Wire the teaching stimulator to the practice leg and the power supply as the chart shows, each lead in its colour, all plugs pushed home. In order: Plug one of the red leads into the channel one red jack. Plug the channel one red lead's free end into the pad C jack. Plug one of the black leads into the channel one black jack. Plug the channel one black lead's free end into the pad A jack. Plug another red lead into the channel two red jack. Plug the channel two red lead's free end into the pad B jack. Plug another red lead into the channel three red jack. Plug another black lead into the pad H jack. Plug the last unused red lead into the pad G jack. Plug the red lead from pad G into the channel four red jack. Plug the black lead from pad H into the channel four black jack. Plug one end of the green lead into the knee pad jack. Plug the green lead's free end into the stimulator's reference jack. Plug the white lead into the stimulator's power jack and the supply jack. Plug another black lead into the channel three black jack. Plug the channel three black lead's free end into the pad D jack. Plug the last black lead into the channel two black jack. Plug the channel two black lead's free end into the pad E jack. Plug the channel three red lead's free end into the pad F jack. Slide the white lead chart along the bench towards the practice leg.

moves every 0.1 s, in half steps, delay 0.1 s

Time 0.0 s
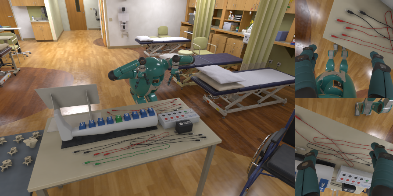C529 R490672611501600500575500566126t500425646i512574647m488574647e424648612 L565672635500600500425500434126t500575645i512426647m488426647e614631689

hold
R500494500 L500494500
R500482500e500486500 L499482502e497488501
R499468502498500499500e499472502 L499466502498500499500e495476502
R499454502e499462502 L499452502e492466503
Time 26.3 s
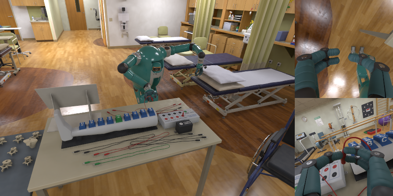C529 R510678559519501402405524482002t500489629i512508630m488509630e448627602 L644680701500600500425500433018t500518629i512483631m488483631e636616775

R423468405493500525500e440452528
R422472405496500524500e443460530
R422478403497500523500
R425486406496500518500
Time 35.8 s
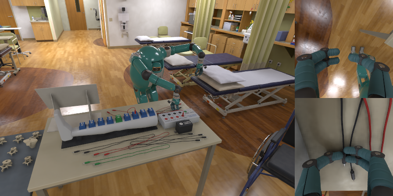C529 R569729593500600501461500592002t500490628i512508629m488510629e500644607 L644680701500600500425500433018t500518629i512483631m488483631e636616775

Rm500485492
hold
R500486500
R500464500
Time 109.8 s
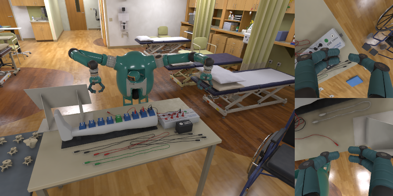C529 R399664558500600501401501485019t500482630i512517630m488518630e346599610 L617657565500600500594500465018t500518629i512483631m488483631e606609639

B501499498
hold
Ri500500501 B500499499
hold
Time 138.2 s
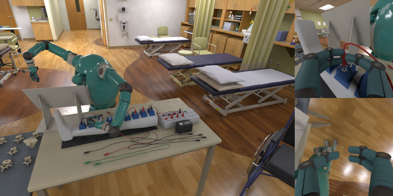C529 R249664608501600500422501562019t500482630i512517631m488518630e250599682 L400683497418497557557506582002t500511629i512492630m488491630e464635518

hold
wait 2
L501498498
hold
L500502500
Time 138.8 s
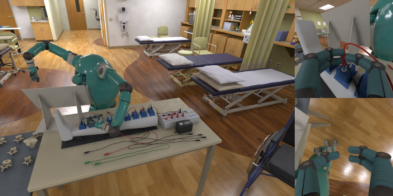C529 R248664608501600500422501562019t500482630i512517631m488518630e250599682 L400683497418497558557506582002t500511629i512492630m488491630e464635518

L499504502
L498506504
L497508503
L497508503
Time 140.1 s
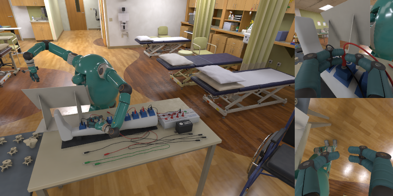C529 R249664608501600500422501562019t500482630i512517631m488518630e250599682 L400686498418496558557505582002t500511629i512492630m488491630e463637517

L502520501
L503520499
L502522501
L502524501
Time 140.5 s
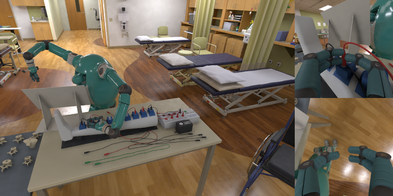C529 R248664608501600500422501562019t500482630i512517631m488518630e250599682 L400687497418496558557506582002t500511629i512492630m488491630e462639517

Lt500483488i500515491m500515491
hold
hold
hold
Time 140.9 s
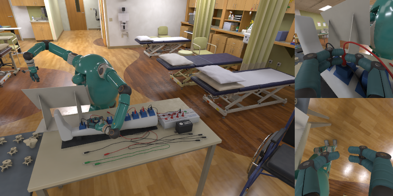C529 R248665608501600500422501562019t500482630i512517631m488518630e250599682 L400687497418496558557506582002t500511629i512492630m488491630e462639517

L502522501
L504524500
L506528501
L506528501
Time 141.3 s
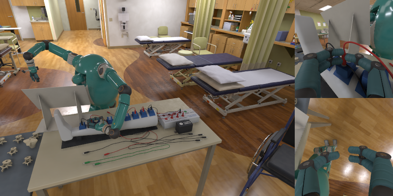C529 R248665608501600500422501562019t500482630i512517631m488518630e250599682 L400687497418496558557507582002t500511629i512492630m488491630e462639517

L506526501
L506528501
hold
hold
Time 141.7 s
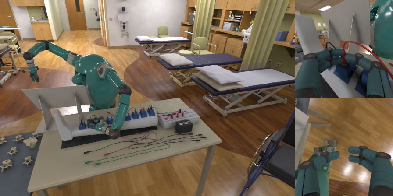C529 R248665608501600500422501562019t500482630i512517631m488518630e250599682 L400688497418495558557507582002t500511629i512491631m488491631e462640517

L503510499501500498500
L506514501
L505514502501500498500
L505508502500500496500
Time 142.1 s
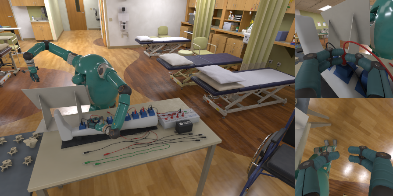C529 R248665608501600500422501562019t500482630i512517631m488518630e250599682 L400687497418495558557507582002t500511629i512492631m488491631e462640517

L504498502
L504488502t500482487i500516490m500516490
L504470500
L504454500
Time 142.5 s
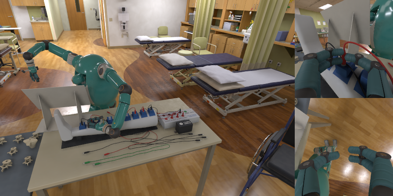C529 R248664607501600500422501562019t500482630i512517631m488518630e250599682 L400686497418497558558505582002t500510630i512492631m488490631e463636517

L502452501
L499464502
L498480499
hold
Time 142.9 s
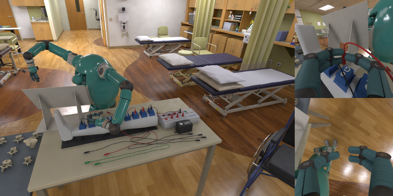C529 R249664608501600500422501562019t500482630i512517631m488518630e251599682 L401678498418497558558506582002t500510630i512492631m488491631e465631519

L500500500
hold
hold
L496504505
L493508512
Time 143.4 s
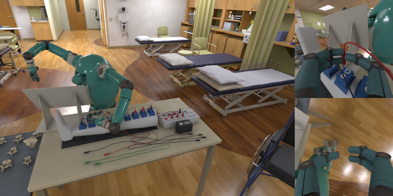C529 R249664608501600500422501562019t500482630i512517631m488518630e250599682 L401677498418497558558506582002t500510630i512492631m488491631e465630519

L493514512
L494522508
L496526505
L500526500
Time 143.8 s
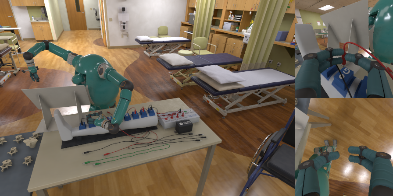C529 R248664608501600500422501562019t500482630i512517631m488518630e250599682 L399680500418497558558506582002t500510630i512492631m488491631e465631519

L502518495
L503510493
L502504490
L505502489
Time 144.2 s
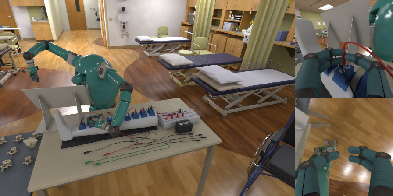C529 R249664608501600500422501562019t500482630i512517631m488518630e250599682 L400683499418497558558506582002t500510630i512492631m488491631e464634518

L503500493
hold
hold
L502500486502496501500
L503502469502492501500
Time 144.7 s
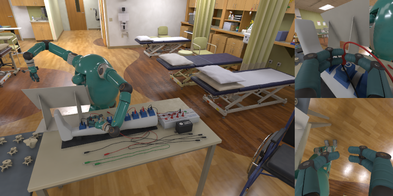C529 R249664608501600500422501562019t500482630i512517631m488518630e250599682 L400683498418497558558506582002t500510630i512492631m488491631e464635518

L500512454502486501500
L497520446501478503500
L494526445502474501500
L490528443500474500500
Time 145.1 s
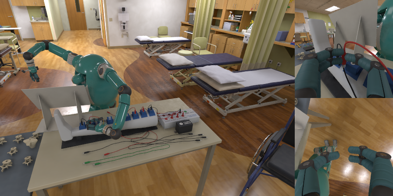C529 R248664608501600500422501562019t500482630i512517631m488518630e250599682 L400686488413495549549505587002t500510630i512492631m488491631e461641516

L486526442500474500500
L484524441500474500500
L484514441500474500500
L486502448500476500500
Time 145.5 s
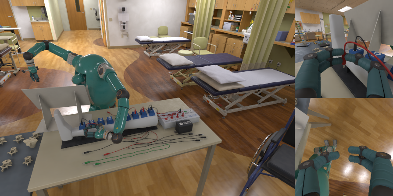C529 R248664608501600500422501562019t500482630i512517631m488518630e250599682 L397691475405495531531505595002t500510630i512492631m488491631e458648516

L493478482500490500500
L502458520500506500500
L511454544500516500500
L515464555500522500500
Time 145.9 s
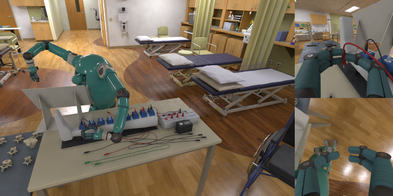C529 R248664608501600500422501562019t500482630i512517631m488518630e250599682 L395687470403495524524505597002t500510630i512492631m488491631e459645516

L516474559500526500500
L513482560500526500500
L512490562500528500500
L512496562500528500500
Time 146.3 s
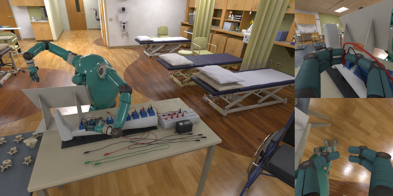C529 R248664608501600500422501562019t500482630i512517631m488518630e250599682 L399681483409495541540505591002t500510630i512492631m488491631e463637518

L509502554500524500500
L505504544500518500500
L502502525500510500500
hold
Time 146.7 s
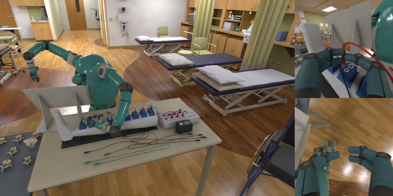C529 R248664608501600500422501562019t500482630i512517631m488518630e250599682 L401681496417495556556505583002t500510630i512492631m488491631e465635518

L500500500500502500500
hold
L500502500
L500506500499500497500
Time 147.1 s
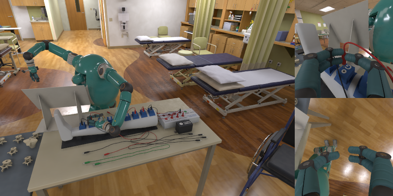C529 R249664608501600500422501562019t500482630i512517631m488518630e250599682 L401681497418495558557505582002t500510630i512492631m488491631e464635518

L497510501498500495500
L497512501500500496500
L497512501
L497510501e492500494
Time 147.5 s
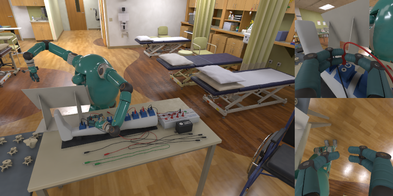C529 R248664608501600500422501562019t500482630i512517631m488518630e250599682 L401683497418497558558504582002t500510630i512492631m488491631e464635518

L497508501e492498494
L497506501e498502499
L497508503
L499508502
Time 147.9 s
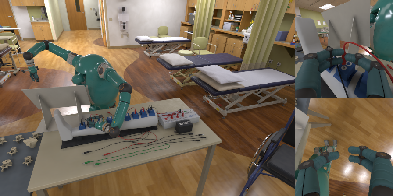C529 R248665608501600500422501562019t500482630i512517631m488518630e250599682 L400685497418497558558504582002t500510630i512492631m488491631e463636517

L500508500
L500508500
hold
hold
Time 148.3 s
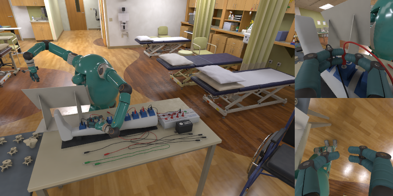C529 R249664608501600500422501562019t500482630i512517631m488518630e250599682 L400686497418497558558504582002t500510630i512492631m488491631e463637517

hold
hold
L503508499
L503516499
L503520499
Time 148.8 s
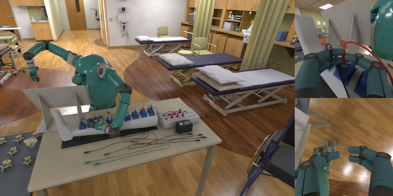C529 R248664608501600500422501562019t500482630i512517631m488518630e250599682 L400686497418497558558504582002t500510630i512492631m488491631e463638517

L503520499
L503520499
L503520499
hold
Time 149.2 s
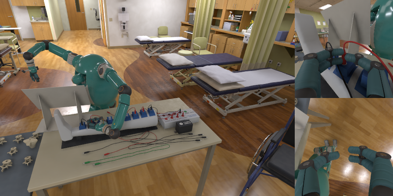C529 R248664608501600500422501562019t500482630i512517631m488518630e250599682 L400688497418496558558505582002t500510630i512492631m488491631e462640517

hold
hold
hold
L501506498t500484488i500514491m500514491
L503510499t500493494i500505495m500506495
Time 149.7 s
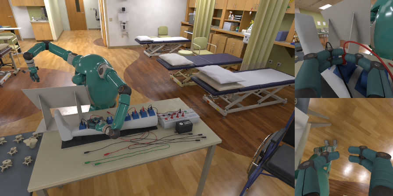C529 R248665608501600500422501562019t500482630i512517631m488518630e250599682 L400688497418497558558504582002t500510630i512492631m488491631e462640517

L502508501t500504500i500495499m500496499
L505502498t500508501i500491500m500492500
L522492490t500508501i500490500m500492500
L537474481496500500500t500507500m500494500
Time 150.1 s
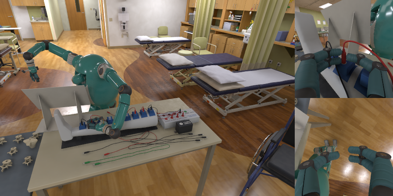C529 R248665608501600500422501562019t500482630i512517631m488518630e250599682 L401688497418497558558504582012t500516630i512486630m488486630e462639517

L538450482480500500500t500503499i500498500m500498500
L536438483461502498500t500500499
L531452468449506497500t500499500
L528474447443508497500
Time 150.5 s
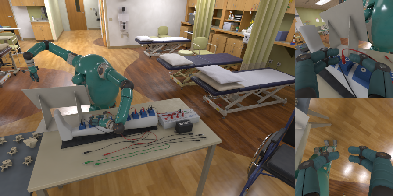C529 R249664608501600500422501562019t500482630i512517631m488518630e250599682 L409678492419510558558520579020t500519629i512482630m488482630e466630519

L525490439439512495500
L523498442439514495500
L521504448441518496500
L519510452441522494500
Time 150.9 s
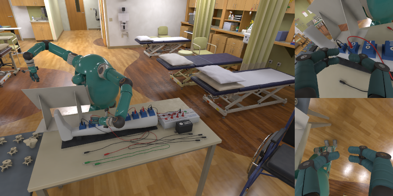C529 R248664608501600500422501562019t500482630i512517631m488518630e250599682 L415677480425538554566550556019t500519629i512482630m488482630e464626518

L517516455442524492500
L517520457445528491500
L516524459446530489500
L514526463448532490500
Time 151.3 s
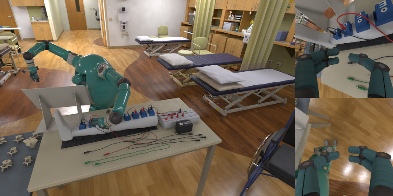C529 R249664608501600500422501562019t500482630i512517631m488518630e250599682 L419681470438564546576562517019t500519629i512482630m488482630e461625516

L513530466448536488500
L512536468452538485500
L510540472455540483500
L509544475458544482500
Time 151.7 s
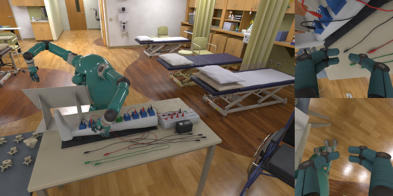C529 R249664608501600500422501562019t500482630i512517631m488518630e250599682 L423690461459586531580550467019t500519629i512482630m488482630e460623515

L508548477460544481500
L507552479461546479500
L506558481465546476500
L507562484469546476500
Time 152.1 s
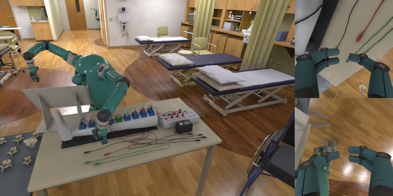C529 R249664608501600500422501562019t500482630i512517631m488518630e250599682 L425700456478596517569527433019t500519629i512482630m488482630e460623515

L506568485474544475500
L507570488478540475500
L508564492486526483500
L508554497492514492500
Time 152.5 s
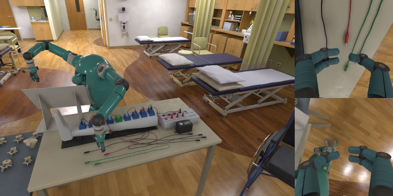C529 R248664608501600500422501562019t500482630i512517631m488518630e250599682 L426715453499600502546503411019t500519629i512482630m488482630e458626514

L506532501497506497500
hold
hold
L500500500
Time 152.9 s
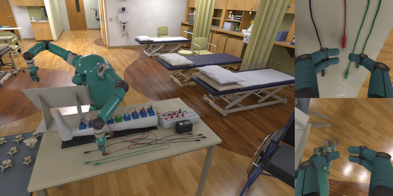C529 R249664608501600500422501562019t500482630i512517631m488518630e250599682 L428720453501600500543500410019t500519629i512482630m488482630e458629513

L502504501
L513520506
L524534510e505502504
L530538515499500502500
L529532513
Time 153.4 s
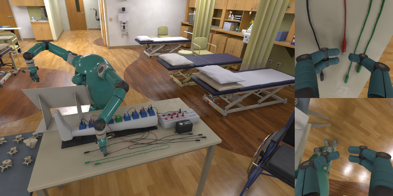C529 R249664608501600500422501562019t500482630i512517631m488518630e250599682 L431725455501600500543500410019t500519629i512482630m488482630e459630514

L519528511
L507518503500502500500
hold
L500504500
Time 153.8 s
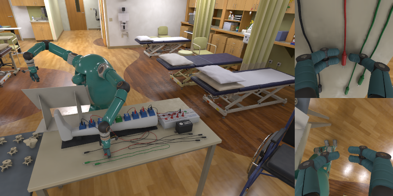C529 R249664608501600500422501562019t500482630i512517631m488518630e250599682 L434730456500600500542500409019t500519629i512482630m488482630e460631515

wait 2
Lt500496500i500504500m500504500
hold
L500502500t500496500i500504500m500504500
Lt500497501i500504501m500504501
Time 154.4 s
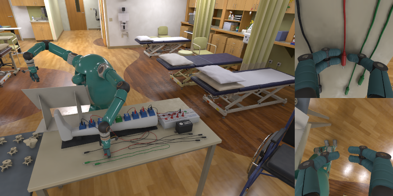C529 R248665608501600500422501562019t500482630i512517631m488518630e250599682 L434730456500600500542500409013t500515629i512486630m488486630e460631515

Lt500497501i500504501m500504501
Lt500497500i500504500m500504500
L500502500t500501500i500505500m500500501
Lt500501500i500501500m500501500
